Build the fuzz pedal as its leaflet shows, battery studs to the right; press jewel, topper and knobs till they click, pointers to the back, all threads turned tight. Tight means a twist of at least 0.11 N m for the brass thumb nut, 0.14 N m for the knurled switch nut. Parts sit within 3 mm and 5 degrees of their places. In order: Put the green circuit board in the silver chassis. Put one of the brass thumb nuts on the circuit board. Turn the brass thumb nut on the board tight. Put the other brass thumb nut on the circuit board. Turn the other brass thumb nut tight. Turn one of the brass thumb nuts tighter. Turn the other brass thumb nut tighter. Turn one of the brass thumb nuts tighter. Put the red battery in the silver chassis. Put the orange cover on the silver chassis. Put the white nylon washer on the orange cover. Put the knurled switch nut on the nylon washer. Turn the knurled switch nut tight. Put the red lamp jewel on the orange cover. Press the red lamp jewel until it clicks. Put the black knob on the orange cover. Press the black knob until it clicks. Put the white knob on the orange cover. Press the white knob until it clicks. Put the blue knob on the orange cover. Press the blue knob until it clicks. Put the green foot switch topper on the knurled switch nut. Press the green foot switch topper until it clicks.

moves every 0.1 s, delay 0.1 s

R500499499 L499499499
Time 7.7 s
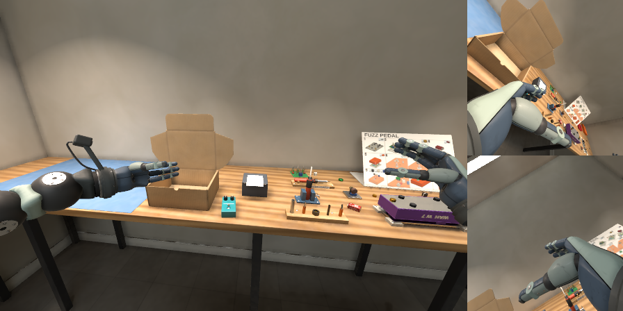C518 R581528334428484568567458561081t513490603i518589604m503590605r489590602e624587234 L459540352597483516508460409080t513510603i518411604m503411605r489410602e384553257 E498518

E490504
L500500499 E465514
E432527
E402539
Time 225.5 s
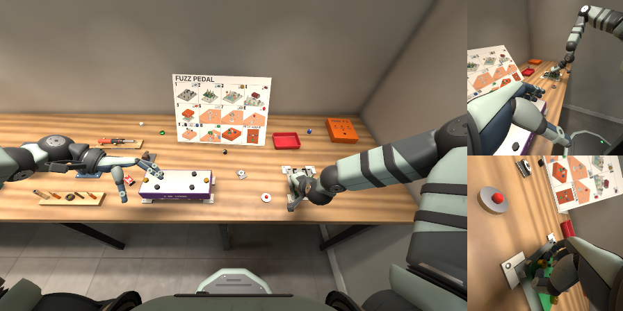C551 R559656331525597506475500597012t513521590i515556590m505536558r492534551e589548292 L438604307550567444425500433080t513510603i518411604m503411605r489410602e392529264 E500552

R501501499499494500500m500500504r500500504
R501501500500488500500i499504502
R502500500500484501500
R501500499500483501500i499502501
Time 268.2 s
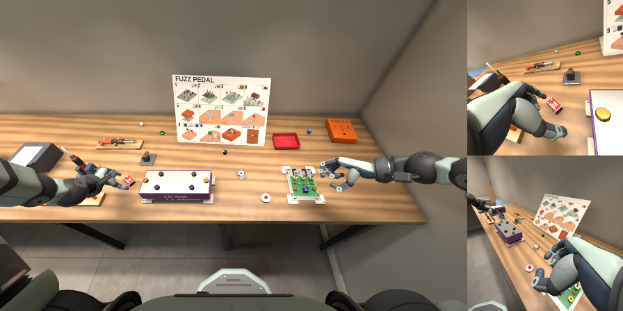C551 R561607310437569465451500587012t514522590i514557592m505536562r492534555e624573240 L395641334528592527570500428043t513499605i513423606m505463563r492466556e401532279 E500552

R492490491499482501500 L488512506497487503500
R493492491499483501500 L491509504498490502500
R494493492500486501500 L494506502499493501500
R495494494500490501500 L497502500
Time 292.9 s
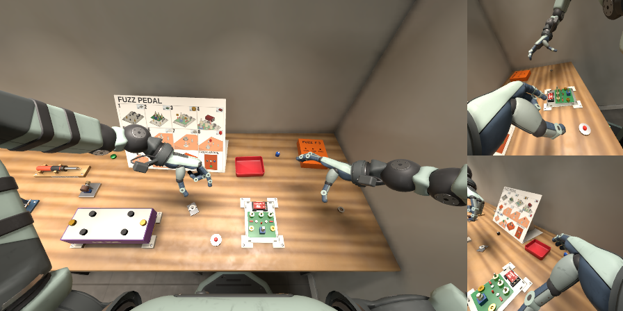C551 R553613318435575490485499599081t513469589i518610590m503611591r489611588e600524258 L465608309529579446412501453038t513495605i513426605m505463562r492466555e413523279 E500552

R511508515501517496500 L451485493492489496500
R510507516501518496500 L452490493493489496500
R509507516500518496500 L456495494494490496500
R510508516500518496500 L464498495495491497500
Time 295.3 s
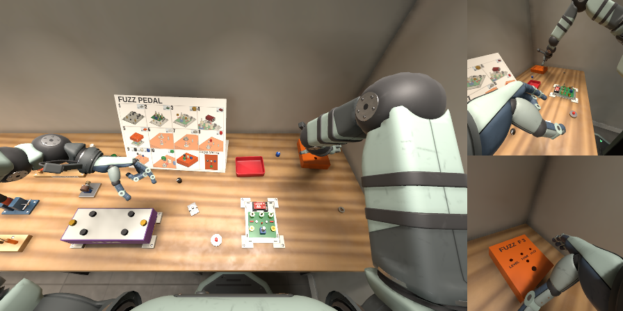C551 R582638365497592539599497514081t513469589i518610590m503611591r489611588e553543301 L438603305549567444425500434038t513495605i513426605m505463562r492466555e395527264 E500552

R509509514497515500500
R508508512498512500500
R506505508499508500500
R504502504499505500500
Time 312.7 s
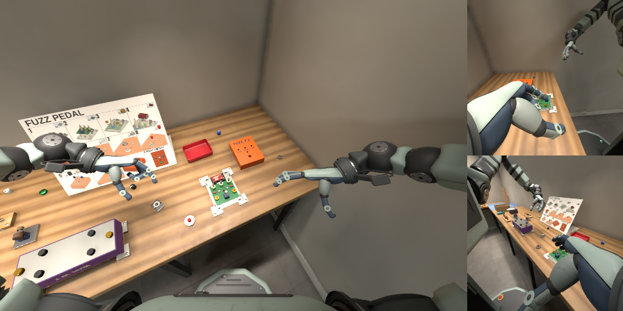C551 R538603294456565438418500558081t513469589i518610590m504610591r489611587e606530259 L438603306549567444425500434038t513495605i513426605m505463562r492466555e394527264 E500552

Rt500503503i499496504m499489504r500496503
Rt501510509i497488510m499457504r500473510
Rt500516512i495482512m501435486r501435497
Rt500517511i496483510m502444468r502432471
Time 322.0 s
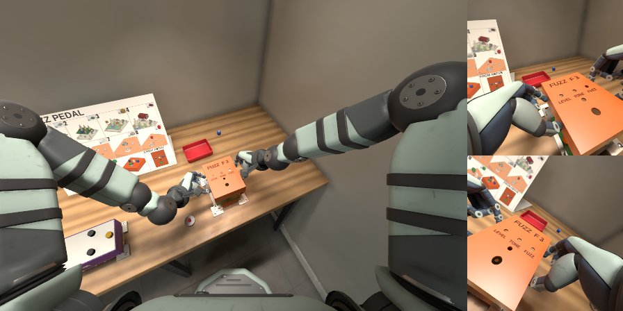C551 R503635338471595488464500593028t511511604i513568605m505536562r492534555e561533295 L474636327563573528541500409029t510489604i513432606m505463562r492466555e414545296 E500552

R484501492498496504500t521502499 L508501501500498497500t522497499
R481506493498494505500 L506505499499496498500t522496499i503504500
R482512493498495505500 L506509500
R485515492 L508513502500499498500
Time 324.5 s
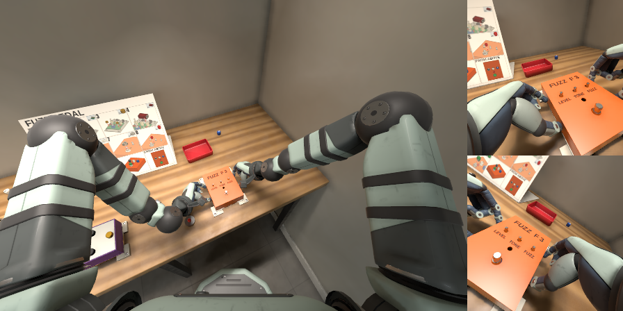C551 R501651338469594486461500592028t511511605i512567605m505536562r492534555e560547303 L473652326561574528543499410029t510490604i512433605m505463562r492466555e423559304 E500552

R485504490 L510503503
hold
R500500500500500500500t518504499 L500500499500500500500
Ri505497501 Li503502501
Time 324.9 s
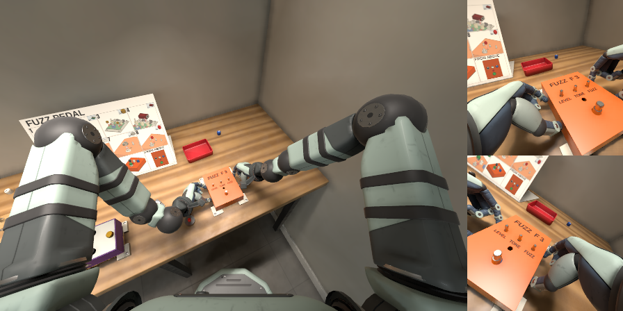C551 R501652338469594487461500592028t511511604i513568605m505536562r492534555e560548303 L473653326561574528543499410028t511489604i513433605m505463562r492466555e423559305 E500552

Ri504497501 Li501501501
Ri499501500 L503498501t512493498i497498500
Ri498502500 Lt512494499
Rt512503499 Lt511494499
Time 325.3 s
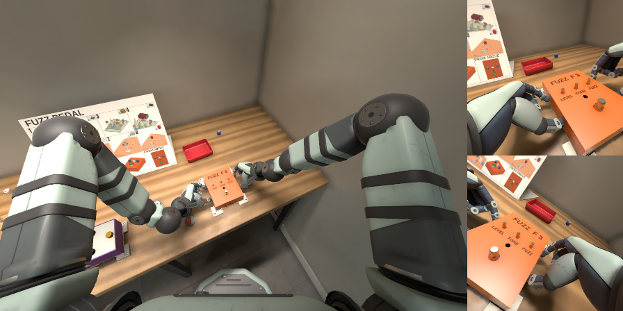C551 R503652338470595487460500592027t516511604i517566606m505536562r492534555e561548303 L472653325560575527542499409026t516488604i514434606m505463562r492466555e423559305 E500552

Rt511503499i497502499 Lt510495499i499499500
Rt510503499
Rt510503500 Lt509495499
R499497499t509503500i499500500 L498498499t509495499
R507495502 L491496495t508495500
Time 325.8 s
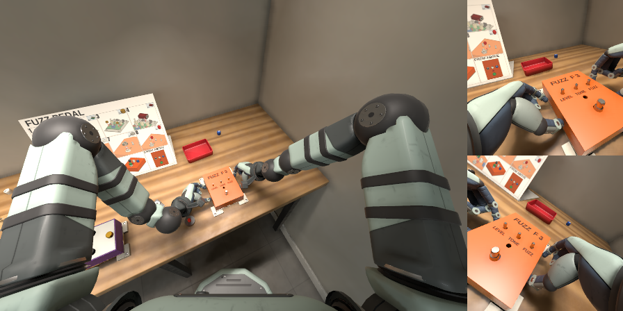C551 R503652338470595487460500592028t516511605i513568605m505536562r492534555e561548303 L472653326561575527542499409026t517487604i513432606m505463562r492466555e423559305 E500552

R509487504t508502500 L489488493t506497500e498493498
R506476502t501501500 L493476495t497501501
R502472499t492498500 L498472497t491504500
R501476498t490498500 L500477497t491505500
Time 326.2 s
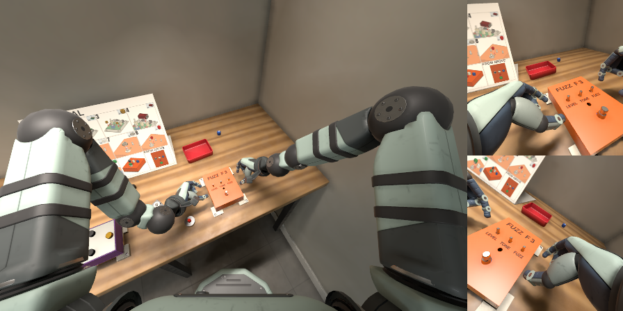C551 R505644339469594487461500592026t521513605i513568605m505536562r492534555e564541299 L469645324561574528543499410025t519485605i513432606m505463562r492466555e423550302 E500552

R501486500t492498500 L500486498
R501495500
hold
R500499500
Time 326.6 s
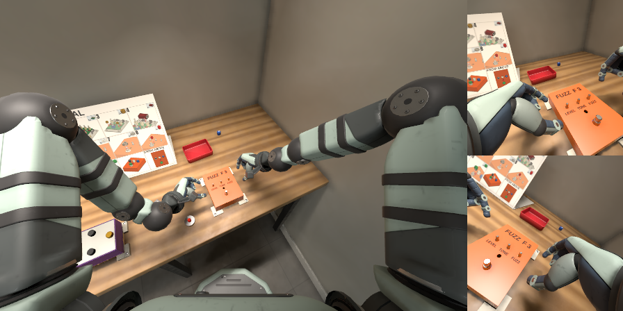C551 R505640340469594487461500592028t513511605i513568605m505536562r492534555e564539298 L469641324561574528543499410028t513489605i513432606m505463562r492466555e424545300 E500552

hold
hold
L500500497
L500500497
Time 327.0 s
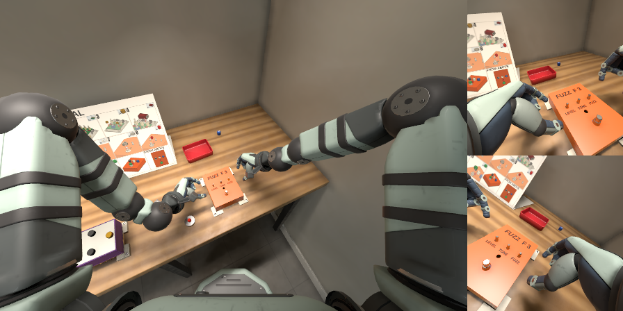C551 R505640340469594487461500592028t513511605i513568605m505536562r492534555e564538298 L469641324561574528543499410028t513489605i513432606m505463562r492466555e424545300 E500552

hold
L500500498
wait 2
B501500500
B508504500
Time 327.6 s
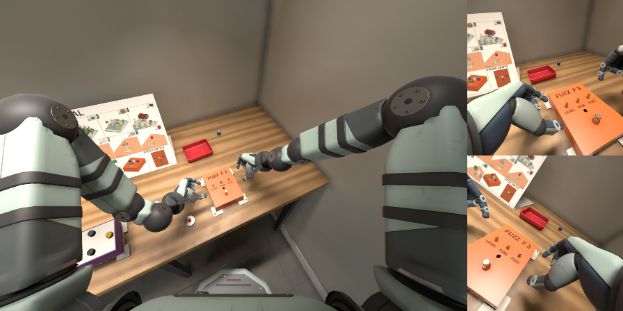C551 R505640340469594487461500592028t513511605i513568605m505536562r492534555e564538298 L469641324561574528543499410028t513489605i513432606m505463562r492466555e424546300 E500552

B518509499
B526513498
R497502503 B526512498
B517508499
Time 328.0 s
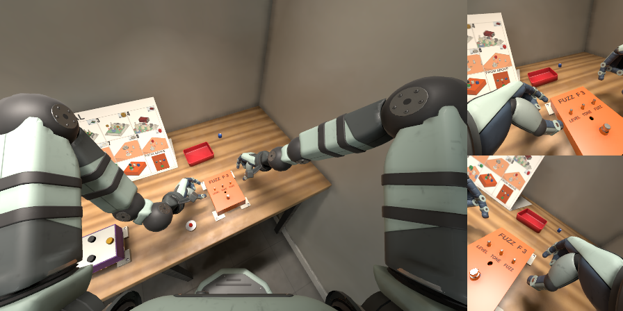C551 R505640341469594487461500592028t513511605i513568605m505536562r492534555e563539300 L469641324561574528543499410028t513489605i513432606m505463562r492466555e423546302 E500552

hold
hold
hold
hold
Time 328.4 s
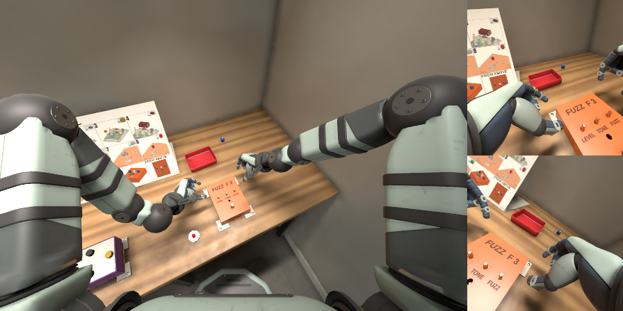C551 R505639339469594488461499592028t513511605i513568605m505536562r492534555e564538299 L469640324561574529543499410028t513489605i513432606m505463562r492466555e423546301 E500552

hold
hold
hold
hold
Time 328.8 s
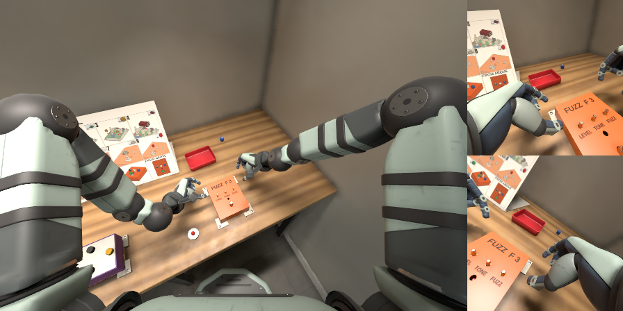C551 R505640339469594487461500592028t513511605i513568605m505536562r492534555e564539297 L469641324561574528543499410028t513489605i513432606m505463562r492466555e424546300 E500552

hold
hold
Li500499500
Lt500505501i500494501
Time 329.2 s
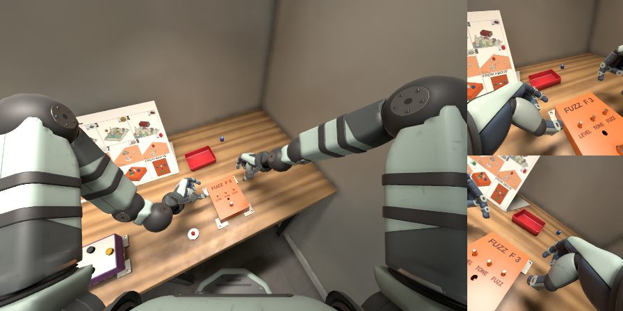C551 R505640340469594487461500592028t513511605i513568605m505536562r492534555e564539298 L469641324561574528543499410028t513489605i513432606m505463562r492466555e424546301 E500552

Lt500513500i500487500
Lt500518499i500482498
Lt499516498
Li500491498
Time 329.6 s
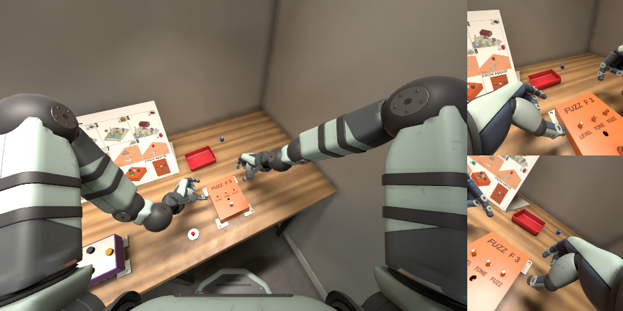C551 R505640340469594487461500592028t513511605i513568605m505536562r492534555e564539298 L469641324561574528543499410051t513504605i512416605m505463562r492466555e424546300 E500552

Lt500504499
hold
hold
R504493493499498502500
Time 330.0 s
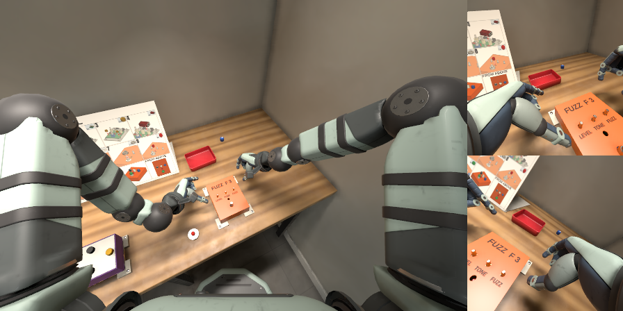C551 R505640339469594486460500592028t513511605i513568605m505536562r492534555e564539298 L469641324561574528543499410061t513510603i512410604m505463562r492466555e424546300 E500552

R509485487498496504500
R515477481497494505500
R519471476497492507500
R522468472496490509500
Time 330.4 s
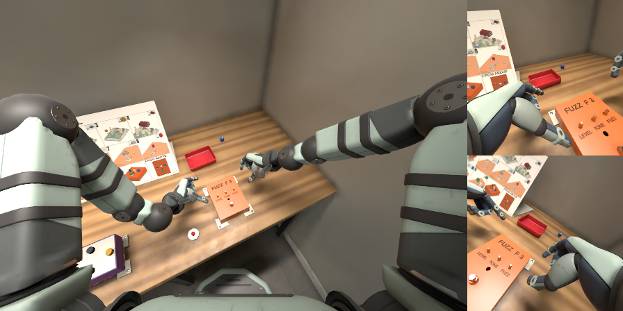C551 R511631332464591481453500588028t513511605i513567605m505536562r492534555e575533291 L469641324561574528543499410061t513510603i512410604m505463562r492466555e424546300 E500552

R523468470494489509500
R524470470493489509500
R524471469493488509500
R523471469493488508500
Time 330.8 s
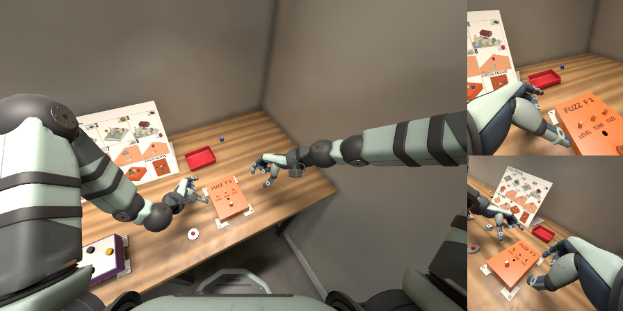C551 R521617319456583466439500579028t513511605i513567605m505536562r492534555e591529278 L469641324561574528543499410061t513510603i512410604m505463562r492466555e423546300 E500552

R523472468492488508500
R524475467491488508500
R524479468492488508500
R522486471492490507500
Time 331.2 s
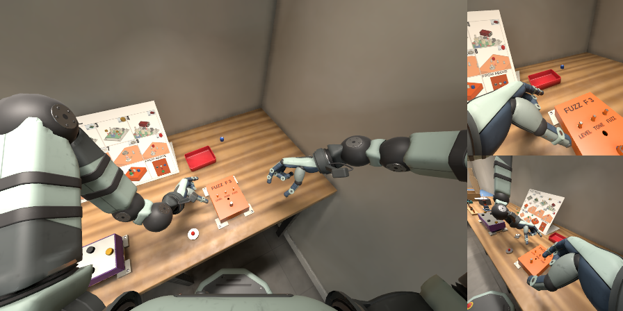C551 R531606304454573449426499567028t513511605i513567605m505536562r492534555e601529265 L469641324561574528543499410061t513510603i512410604m505463562r492466555e423546301 E500552

R519492475492491505500
R514496481494493503500
R509497488496495502500
R504498493
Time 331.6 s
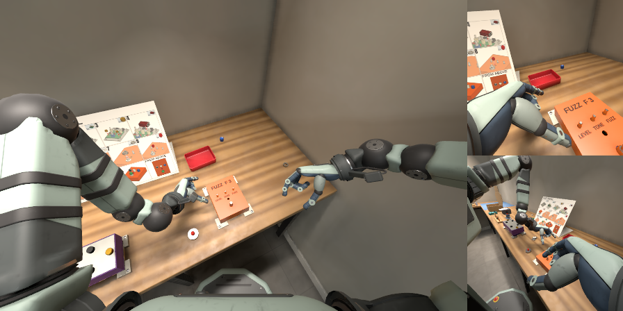C551 R538603295456564438419500558028t513511605i513567605m505536562r492534555e605531260 L469641324561574528543499410061t513510603i512410604m505463562r492466555e423546301 E500552

hold
R499500499500500500500
R499500499
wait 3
R499500499
hold
hold
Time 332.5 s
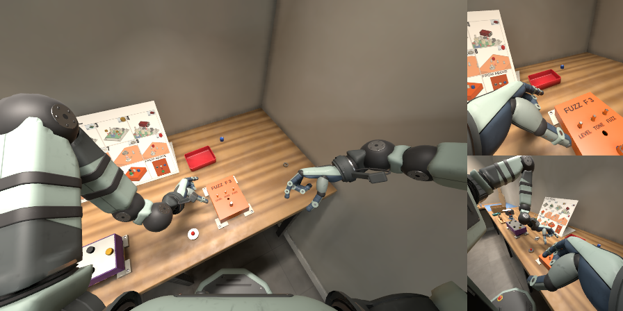C551 R538603295456564438419500558028t513511605i513567605m505536562r492534555e605531260 L469641324561574528543499410061t513510603i512410604m505463562r492466555e423546301 E500552

hold
L499490498
L500479498
L501468499
L500470500e540454478
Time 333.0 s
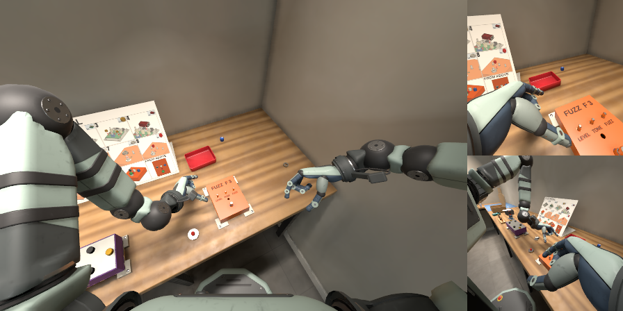C551 R538603295456564438419500558028t513511605i513567605m505536562r492534555e605531260 L470635324561574528543499410061t513510603i512410604m505463562r492466555e430533295 E500552

L499484500e528475487
L499495500e511493496
Le502499500
hold
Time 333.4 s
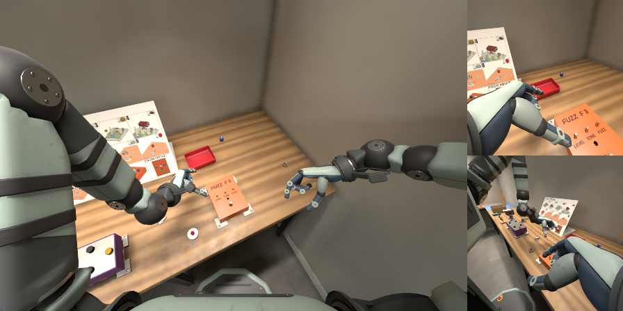C551 R538603295455564438419500558028t513511605i513567605m505536562r492534555e605531260 L469628325561574529543499410061t513510603i512410604m505463562r492466555e436526292 E500552

hold
hold
L499500498
L499502499499502501500
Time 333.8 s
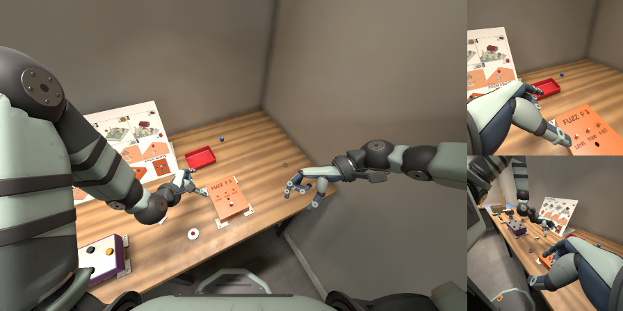C551 R538603295456564438419500558028t513511605i513567605m505536562r492534555e605531260 L469629324561574529543499410061t513510603i512410604m505463562r492466555e436527292 E500552

L498504499499504503500
L498506499498507505500e502501501
L497509499497510508500
L497511499497513510500
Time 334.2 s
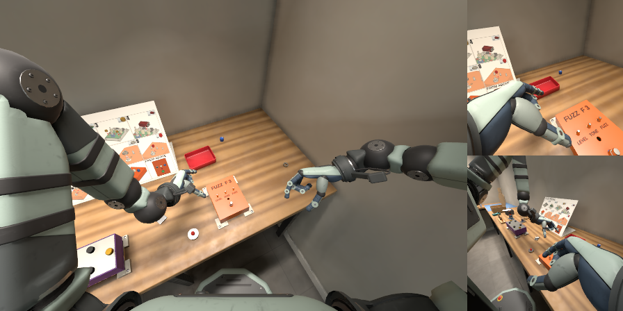C551 R538603295456564438419500558028t513511605i513567605m505536562r492534555e605531260 L469631324558578522536499407061t513510603i512410604m505463562r492466555e437527292 E500552

L496513498497516511500
L495514497497520512500e497505503
L493514496497523513500e499505503
R499499499 L492515495498527514500e498505503
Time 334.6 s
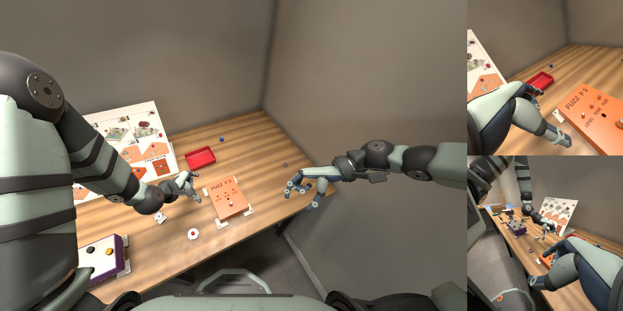C551 R538603295456564438419500558028t513511605i513567605m505536562r492534555e605531260 L467638323546589504510499401061t513510603i512410604m505463562r492466555e435529293 E500552

L490514494499530513500e496506504
L487512493499533513500
L485510492500536512500
L483509490501539510500
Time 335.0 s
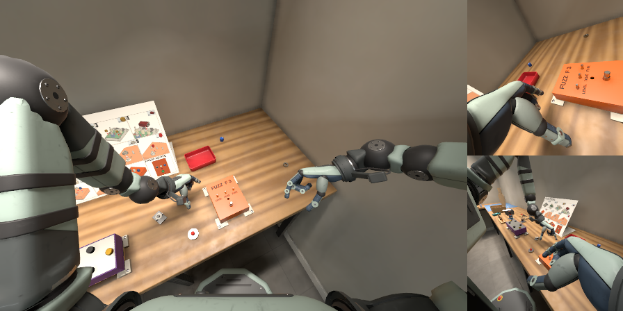C551 R538603295455564438419500558028t513511605i513567605m505536562r492534555e605531260 L461644320524596485465494406061t513510603i512410604m505463562r492466555e433531295 E500552

L481507490503541509500
L479505490504541507500
L478503490504541505500
L477501490504541502500
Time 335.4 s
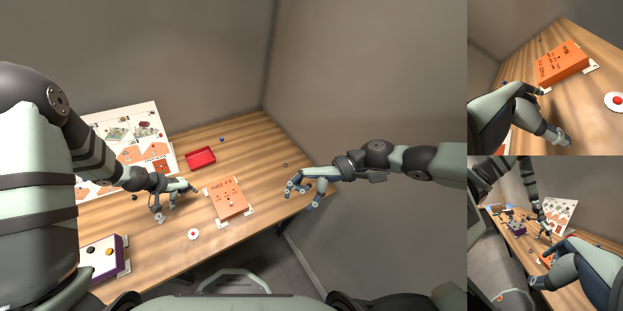C551 R538603295456564438419500558028t513511605i513567605m505536562r492534555e605531260 L452647316500598482419489443061t513510603i512410604m505463562r492466555e431533296 E500552

L476499490504541501500
L476497490505538499500
L477496490505536497500e494505502
L478495490504535496500e492505501
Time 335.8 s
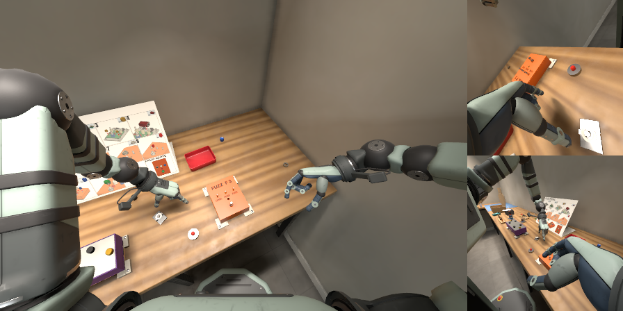C551 R538603295456564438419500558028t513511605i513567605m505536562r492534555e605531260 L442646313491599491400491498061t513510603i512410604m505463562r492466555e429536297 E500552

L480495491503531495500
L482495492503526495500
L484495493502523495500
L487495494501519496500
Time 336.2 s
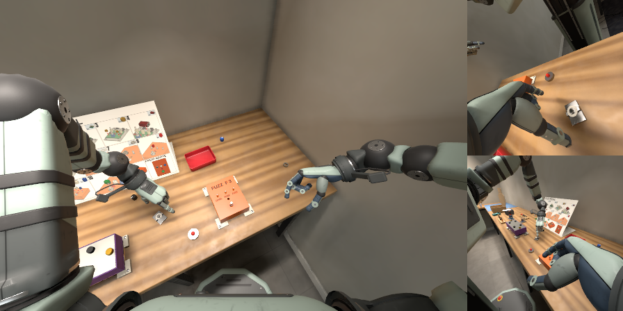C551 R538603295456564438419500558028t513511605i513567605m505536562r492534555e605531260 L433644310496600499409497542061t513510603i512410604m505463562r492466555e428537298 E500552

L490496495501514497500
L493497496501509498500
L497498498501505499500
hold
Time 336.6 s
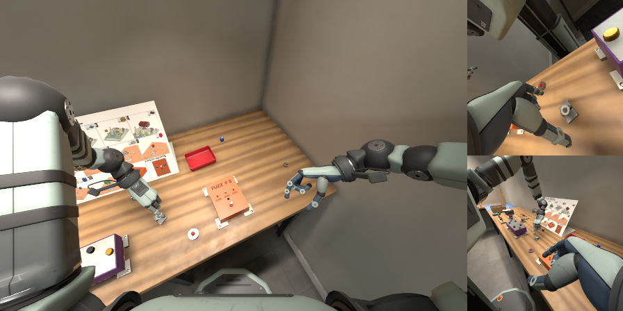C551 R538603295456564438419500558028t513511605i513567605m505536562r492534555e605531260 L430643308500600500419500558061t513510603i512410604m505463562r492466555e429538298 E500552

L500500499500500500500
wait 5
L499500500
hold
hold
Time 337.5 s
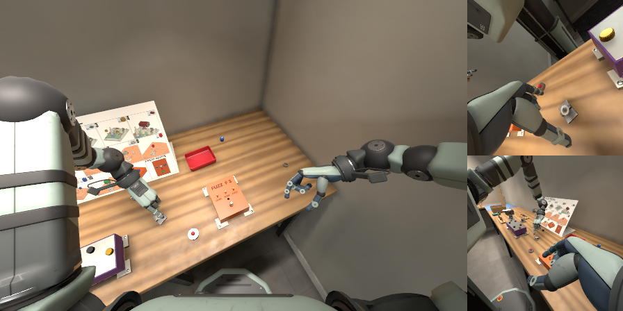C551 R538603295456564438419500558028t513511605i513567605m505536562r492534555e605531260 L430643309500600500419500559061t513510603i512410604m505463562r492466555e428538298 E500552

L500503499t500496501i500501500
L500507498t500492501i500504502
L500508499t500490497i500507502
L499507499t500488491i500510498
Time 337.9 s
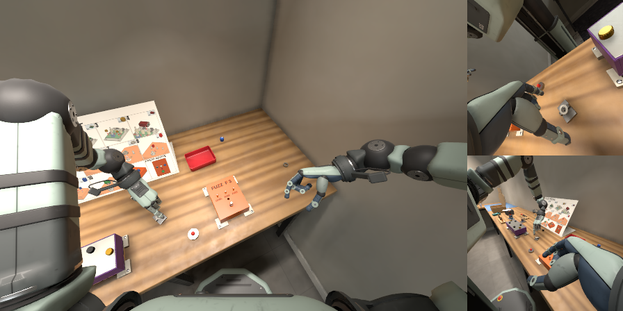C551 R538603295456564438419500558028t513511605i513567605m505536562r492534555e605531260 L430645309500600500419500559054t513505604i512413604m505463562r492466555e428540299 E500552

Lt500489488i500510493
L500501499500500499500t500490490i500508489
Lt500491494i500507488
Li501508492
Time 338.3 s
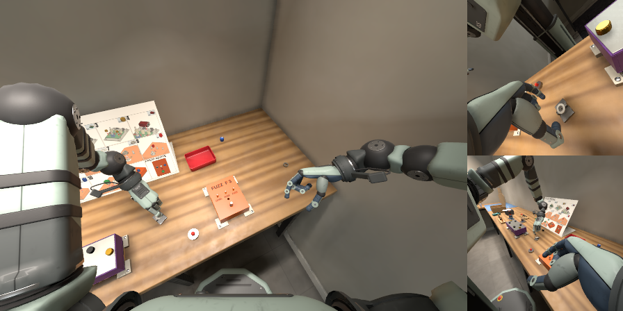C551 R538603295456564438419500558028t513511605i513567605m505536562r492534555e605531260 L430646309501600500419500559032t513490592i513428597m505463562r492466555e427541300 E500552

Lt500499499i501509496
Lt500498499i500503499
Lt501497500i500504500
Lt501493499i501506499m500500499
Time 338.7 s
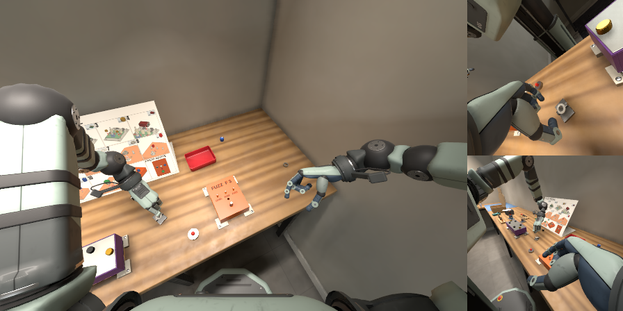C551 R538603295456564438419500558028t513511605i513567605m505536562r492534555e605531260 L430646309501600500419501559023t513486590i513436591m505463562r492466555e427541300 E500552

Lt502483495i503517493m500500497r500500498
L500501498t500501500i500501500m500500501r500500501
L502507496500500501500t500503501i499497502m500500501r500500501
L504515494
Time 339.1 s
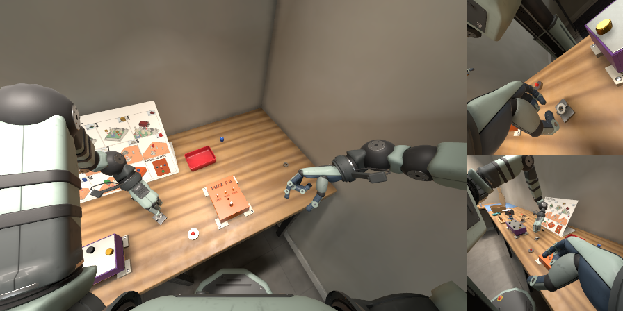C551 R538603295456564438419500558028t513511605i513567605m505536562r492534555e605531260 L430647308500600500419500559011t514478589i515444589m505463562r492466555e428542300 E500552

L504519495
L502519496
L501517497
L500514498
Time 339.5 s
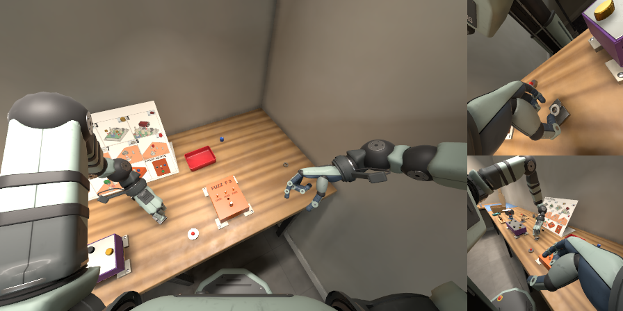C551 R538603295456564438419500558028t513511605i513567605m505536562r492534555e605531260 L431655307500600500419500559016t514481590i514441591m505463562r492466556e428548303 E500552

L500507499
hold
hold
hold
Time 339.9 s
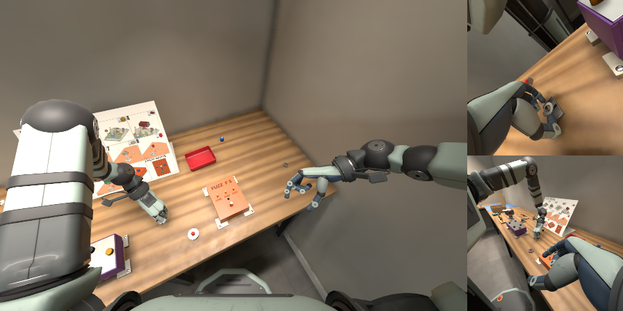C551 R538603295456564438419500558028t513511605i513567605m505536562r492534555e605531260 L431658307500600500419500559016t514481590i514441591m505463562r492466556e428550303 E500552

Lt500497500i500503500
L499500499t500495500i500504500
Li501505500
Li501505500
Lt501498500i501505500
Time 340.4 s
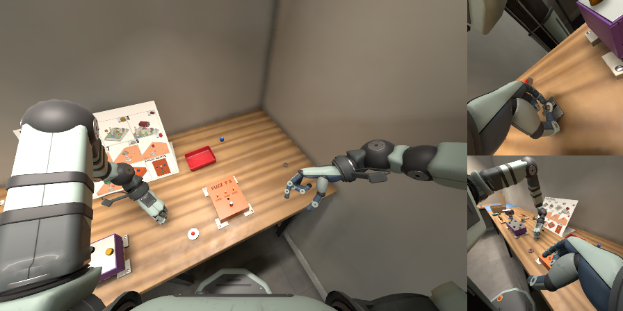C551 R538603295456564438419500558028t513511605i513567605m505536562r492534555e605531260 L431658307500600500419500559009t514477590i515446591m505463562r492466556e428550303 E500552

Lt500498500i500505500
Lt500501499i500501499
Lt500498498i500502498m500500498r500500498
Lm500500497
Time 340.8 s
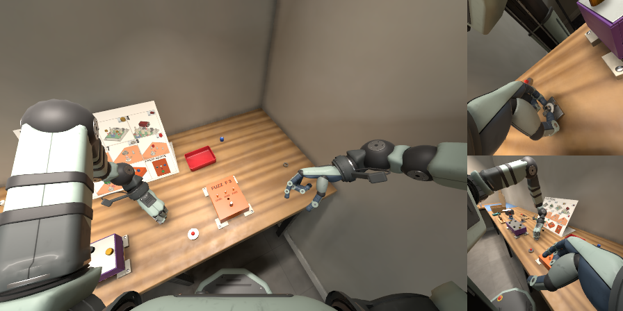C551 R538603295456564438419500558028t513511605i513567605m505536562r492534555e605531260 L431658307500600500419500559009t514477590i515447591m505463561r492466555e428550303 E500552

Lt500496499i500503499r500500497
Lt500497499m500500497
Li501504499r500500498
Lt500498499m500500497r500500498
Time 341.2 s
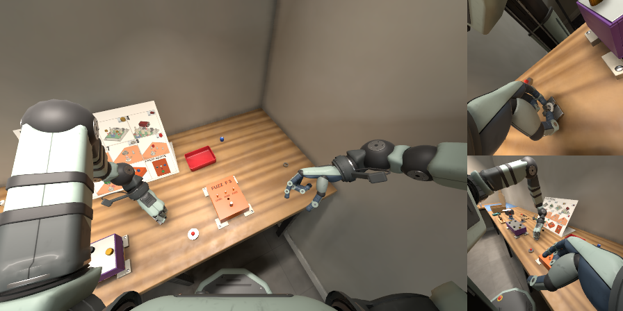C551 R538603295456564438419500558028t513511605i513567605m505536562r492534555e605531260 L431658307500600500419500559008t514476590i515447592m505463558r492466552e428550303 E500552

L500498499
L500496499
L500493499r500499499
L500490499
